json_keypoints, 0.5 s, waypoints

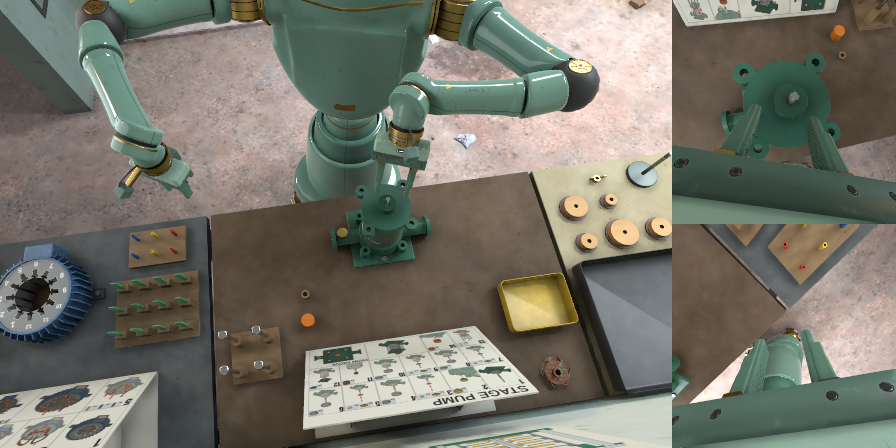R 518 -336 214, 0 -1 -100, -27 -96 1, 38. L 469 144 233, 52 -6 -85, -12 -99 0, 52. Base. Camera 885 91 1078, -35 -7 -93, -13 99 -2
{"right": {"points": [517.7, -334.7, 334.2, 525.8, -307.7, 214.0, 510.2, -363.9, 214.4]}, "left": {"points": [406.0, 151.4, 334.8, 464.8, 108.3, 232.9, 473.1, 179.7, 232.9]}, "base": [0.0, 0.0, 0.000]}

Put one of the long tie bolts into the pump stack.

{"right": {"points": [517.4, -334.3, 334.7, 525.6, -307.3, 214.5, 510.0, -363.6, 215.0]}, "left": {"points": [388.4, 334.1, 336.8, 390.5, 297.6, 217.0, 398.6, 369.0, 216.9]}, "base": [-0.1, -0.1, 0.000]}
